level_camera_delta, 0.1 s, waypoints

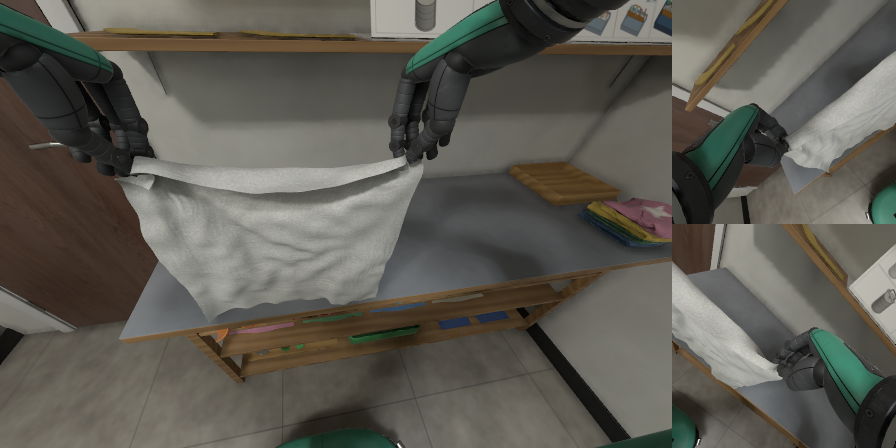R 94 117 248, -1 100 3, -34 -3 94, 0, tips 17 49 120, 29 54 125, 4 53 124, -13 49 121, -27 51 109. L -203 115 202, 0 100 3, 0 3 -100, 0, tips 14 -50 120, 17 -60 126, 5 -50 123, -13 -50 121, -27 -51 109. Base. Head -9 34. Camera 1282, 1 68 74, 100 -2 0

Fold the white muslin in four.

R500496499500500500500t502522487i491484492m500492496r500500500l500500500 L501497498500499501500t505479488i503524490m500504498r500500500l500499500 B500500500 E499500
